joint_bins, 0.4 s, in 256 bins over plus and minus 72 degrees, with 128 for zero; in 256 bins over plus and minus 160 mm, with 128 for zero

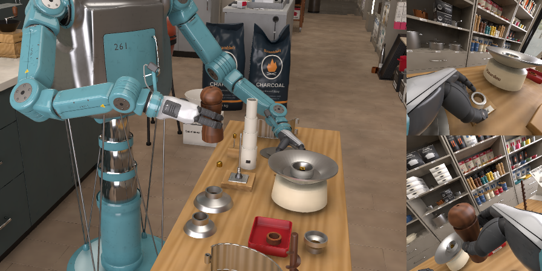R joints 39 30 -34 90 69 -37 49, 584 -81 1081, 7 91 -40, 100 -8 0, 38, tips 15 20 124, 21 72 125, 4 74 125. L joints 22 29 -16 48 109 -32 -26, 542 315 804, 26 -74 -62, -94 -33 0, 33, tips 15 -14 124, 15 -80 125, 6 -44 74. Torso joints 398. Base. Camera 1386 -862 1490, -67 63 -38, 68 73 2

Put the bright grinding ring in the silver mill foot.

128 128 128 128 128 128 128 61 128 128 128 128 128 128 128 128 128 128 128 128 128 128 128 128 42 128 121 128 128 135 128 128 128 128 128 128 128 128
